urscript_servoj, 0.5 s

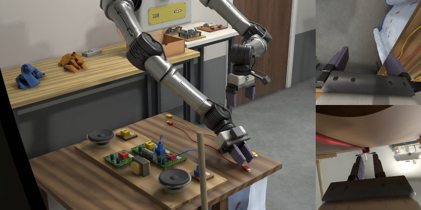R joints 71 23 -118 53 9 -33 -68, 755 -273 39, 84 -12 -53, 14 99 0, 25. L joints 55 8 -69 82 54 -98 65, 517 -22 106, 0 0 -100, 0 -100 0, 94. Torso joints 468. Base. Camera 1651 -1389 807, -71 60 -38, 65 76 -2
servoj([1.2467, 0.4096, -2.0528, 0.9191, 0.1517, -0.5685, -1.1927]) # right
rq_move(187) # right
servoj([0.9686, 0.1478, -1.2025, 1.4346, 0.9389, -1.7119, 1.1276]) # left
rq_move(0) # left
set_torso([0.468])
set_base([0.000, 0.000, 0.0000])

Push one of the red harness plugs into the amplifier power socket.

servoj([1.2047, 0.3805, -2.0405, 0.8473, 0.1156, -0.5368, -1.1681]) # right
